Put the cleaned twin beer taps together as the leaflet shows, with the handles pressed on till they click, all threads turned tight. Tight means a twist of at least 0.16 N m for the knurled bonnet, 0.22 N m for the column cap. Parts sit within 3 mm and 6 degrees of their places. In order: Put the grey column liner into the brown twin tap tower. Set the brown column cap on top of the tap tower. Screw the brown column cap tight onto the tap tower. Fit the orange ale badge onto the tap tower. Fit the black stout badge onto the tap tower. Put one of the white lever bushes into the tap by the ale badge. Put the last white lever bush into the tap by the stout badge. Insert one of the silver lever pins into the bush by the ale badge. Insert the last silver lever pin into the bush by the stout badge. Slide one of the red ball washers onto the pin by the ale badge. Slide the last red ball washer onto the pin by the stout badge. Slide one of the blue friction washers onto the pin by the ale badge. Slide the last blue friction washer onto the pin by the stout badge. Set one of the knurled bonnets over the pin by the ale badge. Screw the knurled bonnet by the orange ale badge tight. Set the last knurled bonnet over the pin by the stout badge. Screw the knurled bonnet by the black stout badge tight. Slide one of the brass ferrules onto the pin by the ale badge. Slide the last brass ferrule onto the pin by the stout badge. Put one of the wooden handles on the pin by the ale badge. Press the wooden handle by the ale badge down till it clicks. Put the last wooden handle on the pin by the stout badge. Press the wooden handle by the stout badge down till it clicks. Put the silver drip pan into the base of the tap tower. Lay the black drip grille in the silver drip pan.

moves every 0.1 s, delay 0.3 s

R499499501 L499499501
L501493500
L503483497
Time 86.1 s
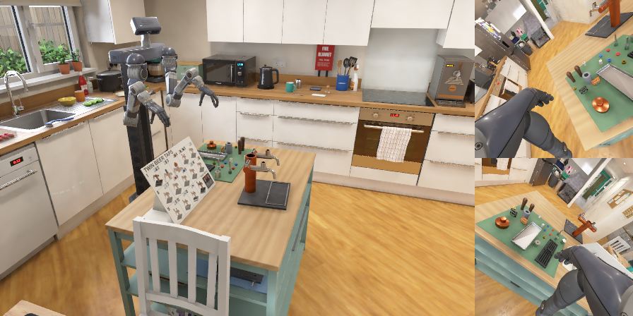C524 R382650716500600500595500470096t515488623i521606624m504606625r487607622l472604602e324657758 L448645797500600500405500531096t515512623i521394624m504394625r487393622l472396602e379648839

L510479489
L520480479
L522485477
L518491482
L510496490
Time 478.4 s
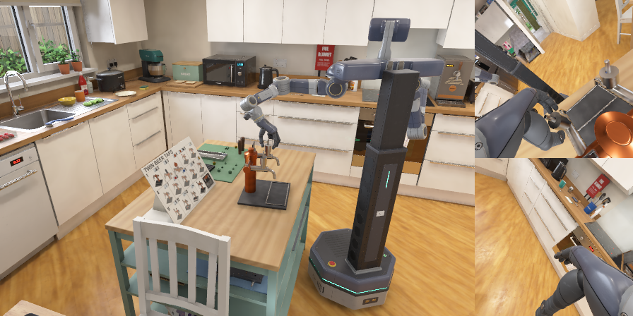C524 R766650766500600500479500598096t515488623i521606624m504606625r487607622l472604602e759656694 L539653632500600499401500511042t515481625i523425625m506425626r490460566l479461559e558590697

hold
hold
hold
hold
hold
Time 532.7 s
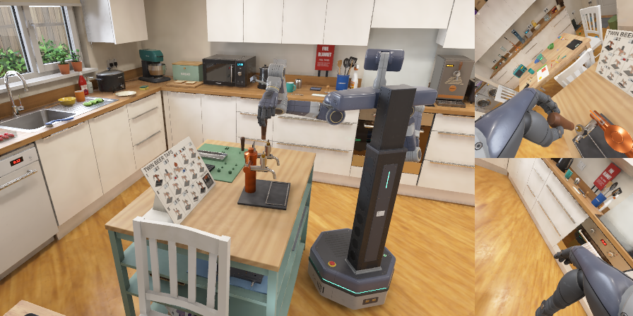C524 R766685765500600500479500598096t515488623i521606624m504606625r487607622l472604602e759692694 L530611596500600500538500593022t515473625i524436626m506436625r490458556l478458551e555611675

hold
L501501500
L501507501
L501512501499500500500
L501514501
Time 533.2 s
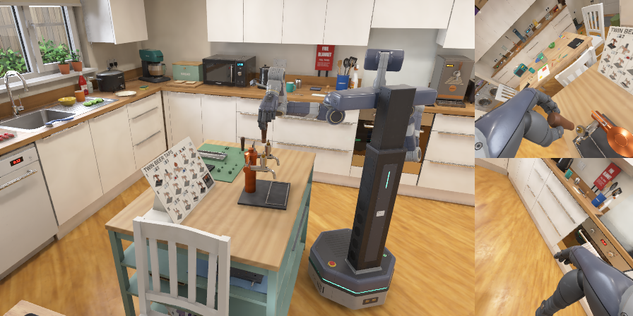C524 R766685766500600500479500598096t515488623i521606624m504606625r487607622l472604602e759692694 L530613596500600499537501593022t515473625i524436626m506436625r490458556l478458551e555613675

L501514500
L502514499
L502513499i498511497m500509497
L501511499
L500508500e500502503
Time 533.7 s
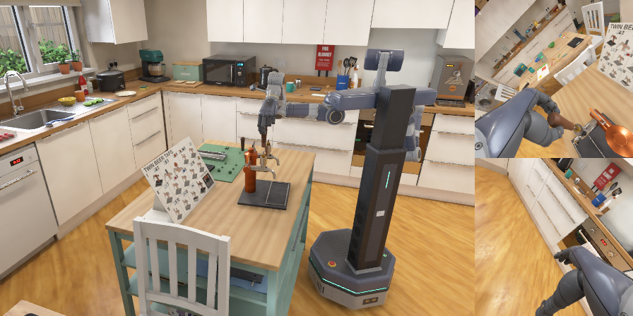C524 R766685766500600500479500598096t515488623i521606624m504606625r487607622l472604602e759692694 L530620596500600498537502593022t515473625i524436626m506436625r490458556l478458551e554619678

L501504500
hold
hold
hold
L501503499
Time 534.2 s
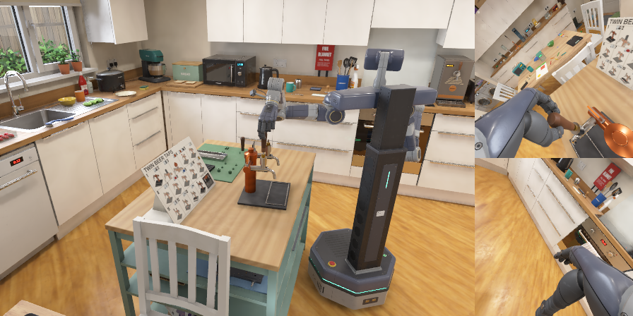C524 R766685766500600500479500598096t515488623i521606624m504606625r487607622l472604602e759692694 L530625596500600498537502593022t515473625i524437626m507436626r490458556l478458551e554621679

L501507499
L501507499
L501505499
L502503500
hold
L501500499
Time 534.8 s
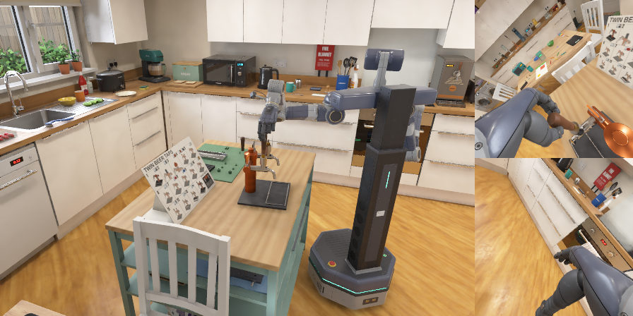C524 R766685766500600500479500598096t515488623i521606624m504606625r487607622l472604602e759692694 L530627596500600498537502593022t515473625i524437626m507436626r490458556l478458551e554623680

hold
Lt502485496i499508498m499506498
Lt501495499i500503499m500502499
Lt500501500i500499500m500499500
Lt500502500i500498500m501498500
Lt500503500i499497500m500497500
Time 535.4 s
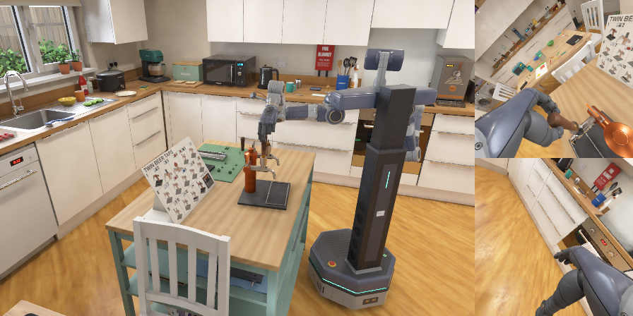C524 R766685766500600500479500598096t515488623i521606624m504606625r487607622l472604602e759692694 L530628596500600498537502593023t515474625i524436626m506436626r490458556l478458551e554623680

Lt500504500i500496500m500496500
Lt500506500i500492500m500492500r500500503l501502502
Lt500503500r500501504l500501503
Lm500496500r500502507l501502506
Lr500501504l500501503
Lr500500504
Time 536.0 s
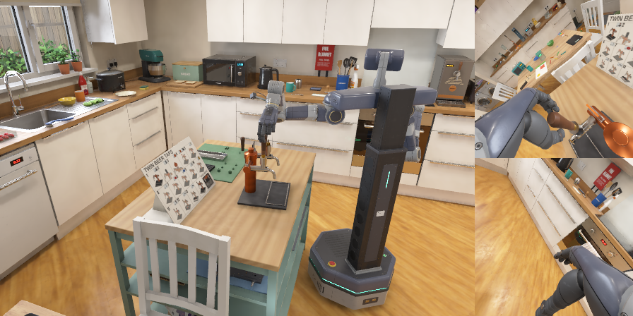C524 R766685766500600500479500598096t515488623i521606624m504606625r487607622l472604602e759692694 L530628596500600498537502593038t515480625i524428626m507427626r490458558l479459553e554623680

Lr500500502l500500502
L501498500r500500502
L501491499r500500502
L501483499501501500500r500500502l500500502
L501481498
L500483497501500500500r500501501
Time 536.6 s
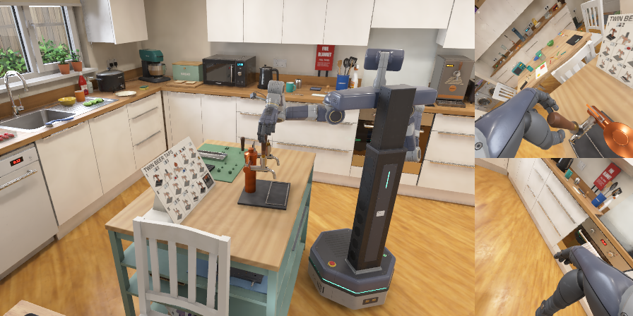C524 R766685766500600500479500598096t515488623i521606624m504606625r487607622l472604602e759692694 L530627596500600498537502593039t515480625i524426626m507426626r490459564l478460558e554622679

L500490498l501501501
L501496499
hold
hold
L501500499501500501500t500495500i500506500m500505500
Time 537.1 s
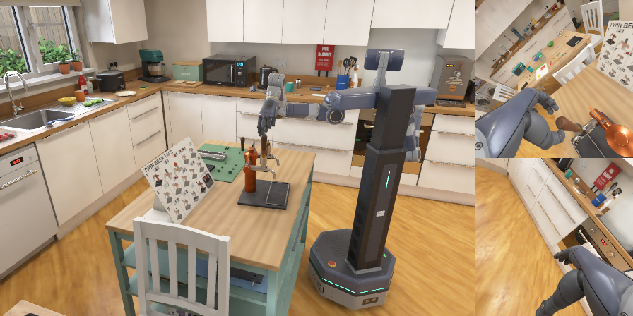C524 R766685766500600500479500598096t515488623i521606624m504606625r487607622l472604602e759692694 L530620595500600500537500593039t515480625i524426626m507426626r490460566l479461560e554617677

Lt500487500i500514500m500513500
Lt500487500i500514500m500513500
L500500499t500488499i500508499
Lt500495499i500505499m499506499
Li500504499m499503499
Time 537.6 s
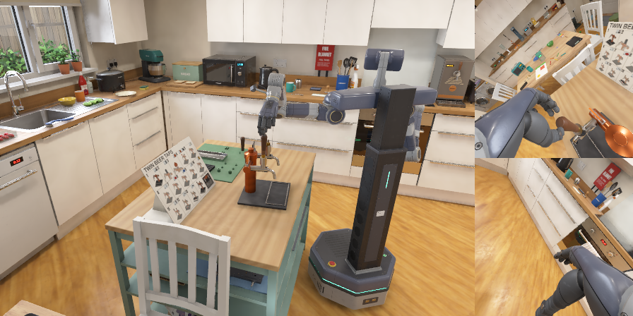C524 R766685766500600500479500598096t515488623i521606624m504606625r487607622l472604602e759692694 L530620595499600501537500593018t515470625i524437626m507437626r490460566l479461560e554616676

Lt501491497i499507498m499506497r500500498l500499498
Lt500499500i500501500m500501500r500500499l500499500
L501502499t501491497i499504499m500505498r500499498l500500498
L501505499t499503501i500497501m501498501r500500501l500500501
L501507500t500498499i500502499m500501499r500499500l500501500
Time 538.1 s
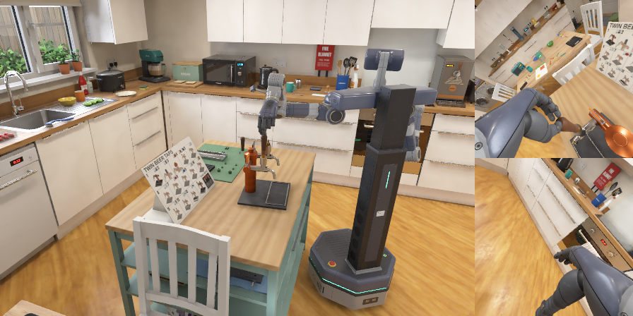C524 R766685766500600500479500598096t515488623i521606624m504606625r487607622l472604602e759692694 L530620595499600501537500593000t516460623i523445624m506445624r490460565l479461559e554616676

L501507500t500493498i499504499m500503499r500500498l500500498
L501510500t500495499i499504499l501500497
L500512499t500493498i499504499m500504499r500500497
L500515499t500497499m500502499r500500497l501499498
L499517499t500500501i499504498m499500500l501500498
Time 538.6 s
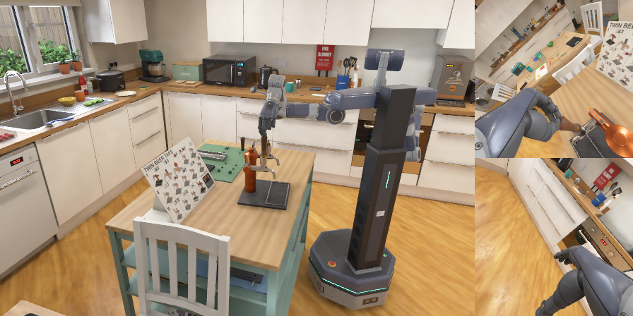C524 R766686766500600500479500598096t515488623i521606624m504606625r487607622l472604602e759692694 L530621596498600500537501593000t516456621i523444625m506447623r490460564l479461557e554618677

L498517499t500503501i499503499m500499501r500500497l500500498
Lt499505502i500503499m500498501r500500497l500500498
Li500503499r500499498
Ll500499499
L497516499t500503502i499504499m500499501
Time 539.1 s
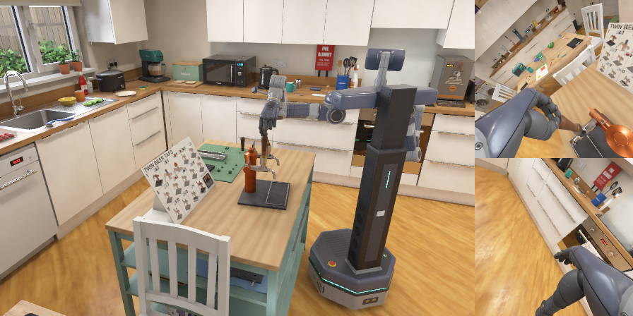C524 R767686766500600500479500598096t515488623i521606624m504606625r487607622l472604602e759692694 L531621596498600499537502593000t516455621i524443625m506447623r490460559l479460554e554619677

L497511499t499509503i500499500m500494502r499500501l500500501
L498505499t499518504i501490501m500486503r500502503l500501504
L498499499t499525504i500486500m500482503r500501506l500501503
L499495499t499525503i500485500m500482502
L501495499t499519501l500500502
L502498499t500507500r500500502
L502507500t500501500e500504504
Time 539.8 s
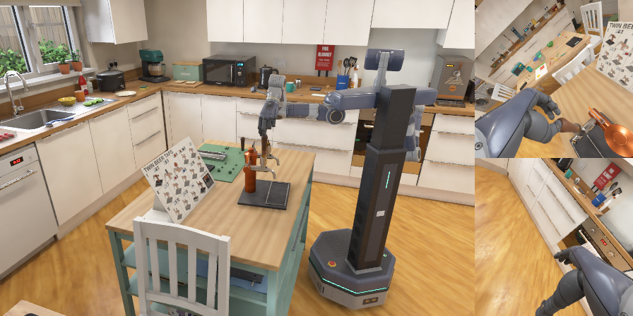C524 R766685766500600500479500598096t515488623i521606624m504606625r487607622l472604602e759692694 L530621596499600501537500593024t515472624i524433626m506433626r490460563l478461556e554617676

L501516500t500497500l500500502e500509507
L501519500e500512506
L501517500e500512505
L501510500l501500501
hold
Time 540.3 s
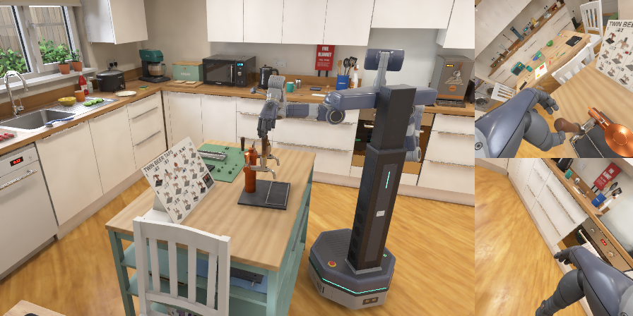C524 R766685766500600500479500598096t515488623i521606624m504606625r487607622l472604602e759692694 L530624596499600501537500593040t515481624i524426625m506426625r490460566l478461559e554620678

hold
hold
Lt500492500i500509500m500508500
Lt500498500i500501500m500501500
L501499499500500499500t500496499i499502499m500502499r500499498l500500498
Lt500496500i500506500m500505500r500499500l500500499
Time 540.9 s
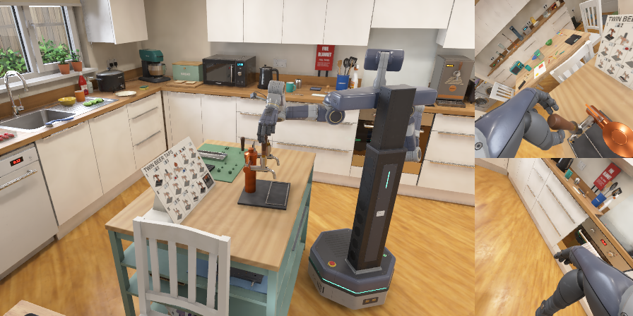C524 R766685766500600500479500598096t515488623i521606624m504606625r487607622l472604602e759692694 L530628596499600500537500593037t515479624i524428626m506427625r490460566l479461560e554622679

L501500499t500496500i500505500m500505500r500500501l500501500
L501499499l500500501
L501496499t500499500
L501493500t500497499i499503499m500501499r500500499l500499499
L501490500r500500497l500500498
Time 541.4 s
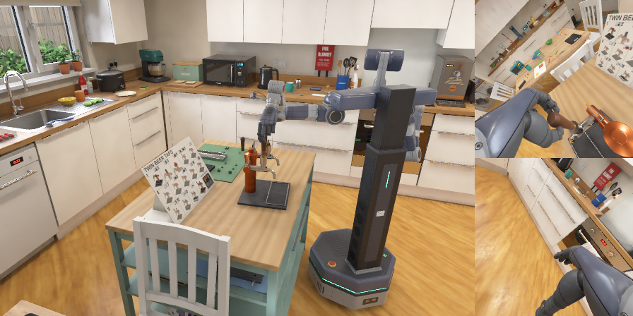C524 R766685766500600500479500598096t515488623i521606624m504606625r487607622l472604602e759692694 L530628596500600500537499593026t515474624i524434626m506433625r491460566l479461559e554622679

L501488499t500496499l500500497
L502486499m500502500r500500497
L501487499r499499498
L501492499l500499499
Lt500499501i501501501m500502501r500500504l500500503
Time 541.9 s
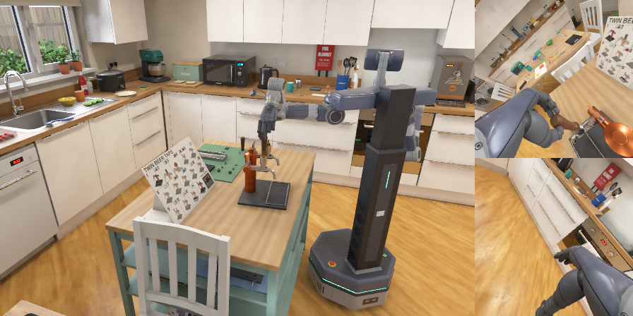C524 R766685766500600500479500598096t515488623i521606624m504606625r487607622l472604602e759692694 L530623596500600500537500593022t515472624i523436625m506434624r491460564l479461557e554618677

Lt500499500i500499500m501500500r500500503
Lt500498500i501500500m500501500r500500501l501500501
L501498501t500505500i500495500m500496500r500500501l500500501
L500491508t500514500i500487500m500487500
L499485517500502501500t500514500i500486500m500487500
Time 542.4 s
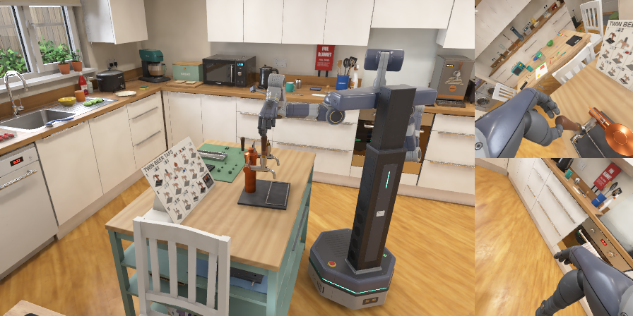C524 R766685766500600500479500598096t515488623i521606624m504606625r487607622l472604602e759692694 L530620596500600500537499593019t515470624i524437625m506436625r490460565l478461559e554617677

L496488533500504500500t500510500
L494494547500505500500i500496500e505504534
L494498554500506500500e508506540
L494499554500506500500
L494501553500506500500
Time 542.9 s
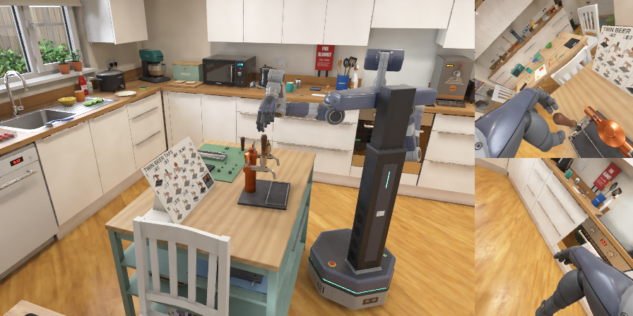C524 R766685765500600500479500598096t515488623i521606624m504606625r487607622l472604602e759692694 L529616607500600500541500591046t515483624i524422625m506423625r490460566l478461560e556616686

L494504552501506500500e516505539
L493508552501506500500e521503543
L494510551500505500500e521508538
L494513551500505500500
L494516550501506500500
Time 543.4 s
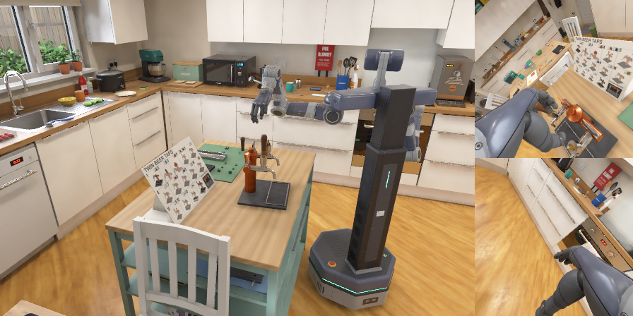C524 R766685766500600500479500598096t515488623i521606624m504606625r487607622l472604602e760692695 L524617637500600500551500586047t515484624i524422625m506422625r490460566l478461560e564621709

L494519549501506499500
L494521548500506499500
L494522547500505500500
L494523547501505500500
L494524547501505500500
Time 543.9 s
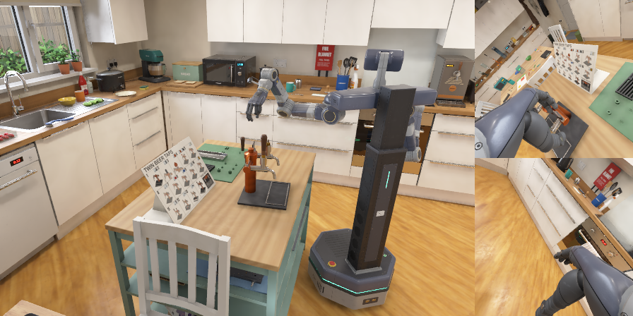C524 R766685766500600500479500598096t515488623i521606624m504606625r487607622l472604602e759692694 L520626666500600500560500580047t515484624i524422625m506422625r490460566l478461560e575632724

L494526545500505500500e525518514
L494527545500505500500
L495526545500505500500
L494526545501506500500
L494527545501505500500
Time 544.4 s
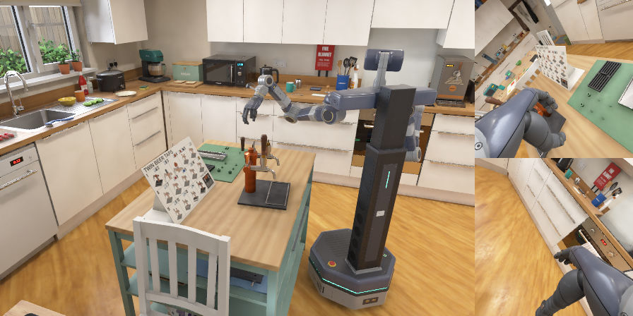C524 R766685766500600500479500598096t515488623i521606624m504606625r487607622l472604602e759692694 L516640693500600500568500574047t515484624i524422625m506422625r490460566l478461560e588642732

L494527545500505501500
L494527545500505501500
L494526545501505500500
L494526546501505500500e508501504
L494526545500505500500
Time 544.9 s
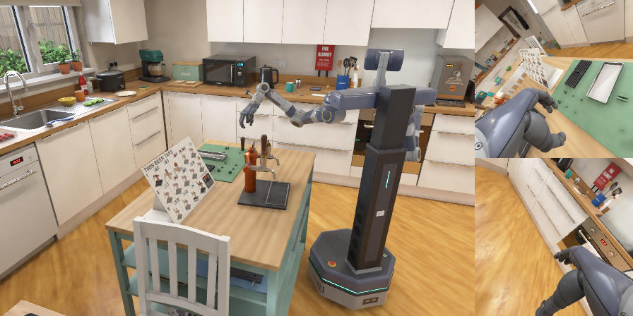C524 R766686766500600500479500598096t515488623i521606624m504606625r487607622l472604602e759692694 L513655718500600499575501567047t515484624i524422625m506422625r490460566l478461560e597650734

L495526545500505500500
L494526543501505501500
L495526539501505501500
L497523526501503500500
L498518513501502500500
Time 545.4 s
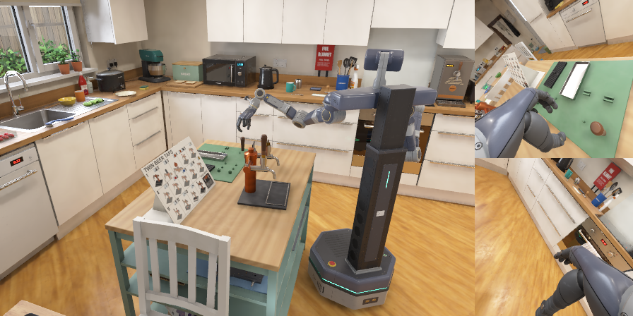C524 R766686766500600500479500598096t515488623i521606624m504606625r487607622l472604602e759692694 L509670744500600499580501559047t515484624i524422625m506422625r490460566l478461560e598650735

L499510504
hold
L500500499500500500500
hold
hold
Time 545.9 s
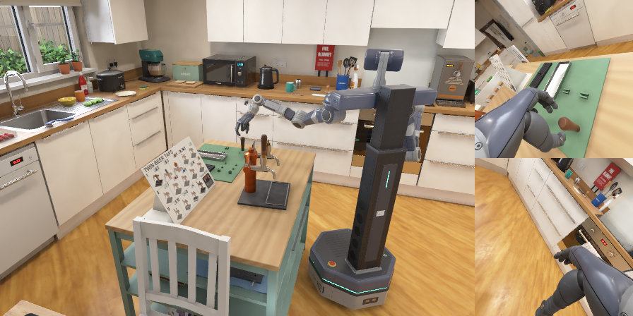C524 R766685766500600500479500598096t515488623i521606624m504606625r487607622l472604602e759692694 L507680755500600500583500556047t515484624i524422625m506422625r490460566l478461560e597650734

hold
hold
L501506498
L501513498
L500517498
L500517499
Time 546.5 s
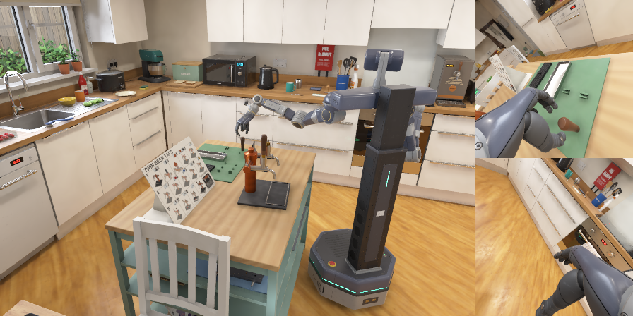C524 R766686766500600500479500598096t515488623i521606624m504606625r487607622l472604602e759692694 L507681755500600500583500556047t515484624i524422625m506422625r490460566l478461560e597651734

L500516499
L500514499
L501507499
hold
hold
